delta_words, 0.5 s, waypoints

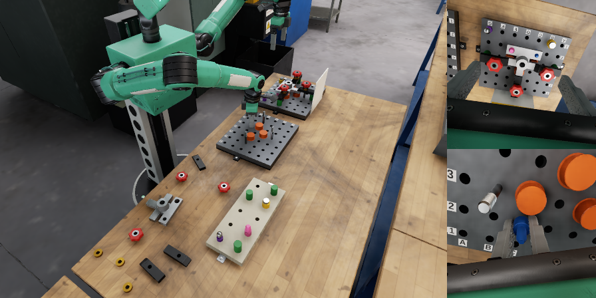R 95 781 1022, 0 100 0, -13 0 -99, 21. L 232 538 1307, -1 100 0, 51 1 86, 110. Base. Camera 824, -3 67 74, 100 4 0

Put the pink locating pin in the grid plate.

R up 14 tipaway 0 open 10 L right 0 B500500500
